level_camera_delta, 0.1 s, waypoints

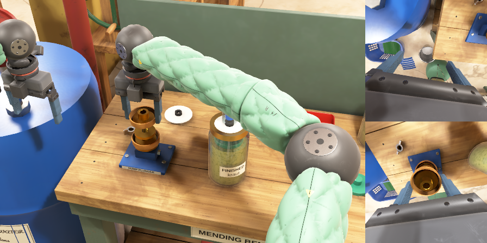R -123 717 894, 0 100 0, 97 0 -25, 70. L -384 688 878, 0 100 0, 93 0 -36, 110. Camera 1687, -2 64 77, 100 3 0

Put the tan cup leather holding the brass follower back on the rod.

R500507499500500500497 L500500500500500500500
